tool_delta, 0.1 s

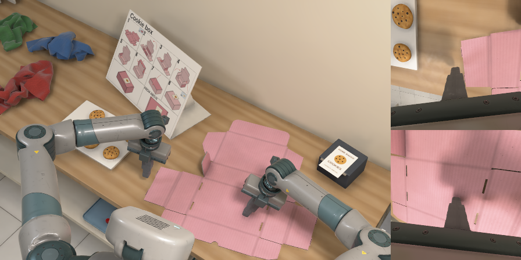R 134 1566 1043, -32 94 13, 88 35 -32, 0. L -191 1528 1175, -14 99 6, 93 16 -34, 0. Base. Camera 1581, -1 75 67, 100 2 0

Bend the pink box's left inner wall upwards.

R499505513499499500500 L501501504500499500500 B500500500
